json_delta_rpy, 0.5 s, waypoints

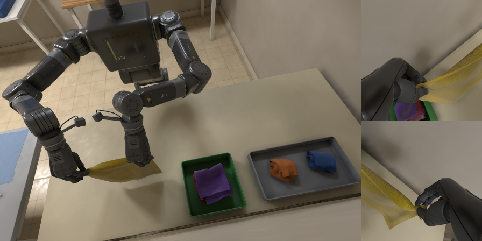R 606 -181 293, 0 0 -100, 99 12 0, 0, tips 13 44 122, 23 57 126, 4 59 127, -13 50 122, -27 52 109. L 600 34 301, -1 0 -100, -100 8 1, 0, tips 15 -42 125, 22 -53 126, 2 -49 125, -12 -47 122, -28 -49 109. Base. Camera 824 210 910, -50 -2 -87, 14 99 -10

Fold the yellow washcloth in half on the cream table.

{"right": {"position": {"x": 21.7, "y": -0.7, "z": -27.6}, "rotation": {"roll": 0.1, "pitch": 0.0, "yaw": 0.5}, "thumb": {"thumb_x": 5.3, "thumb_y": 24.7, "thumb_z": -12.7}, "index": {"index_x": -3.2, "index_y": -17.4, "index_z": -8.1}, "middle": {"middle_x": 0.0, "middle_y": -12.5, "middle_z": -5.7}, "ring": {"ring_x": 0.0, "ring_y": 0.4, "ring_z": 0.0}, "little": {"little_x": 0.1, "little_y": 0.0, "little_z": 0.0}}, "left": {"position": {"x": 21.3, "y": 0.0, "z": -18.6}, "rotation": {"roll": 0.4, "pitch": -0.3, "yaw": 0.0}, "thumb": {"thumb_x": 4.5, "thumb_y": -34.6, "thumb_z": -17.8}, "index": {"index_x": -2.9, "index_y": 21.5, "index_z": -10.1}, "middle": {"middle_x": 2.0, "middle_y": 9.5, "middle_z": -4.9}, "little": {"little_x": 0.0, "little_y": 0.1, "little_z": 0.0}}}
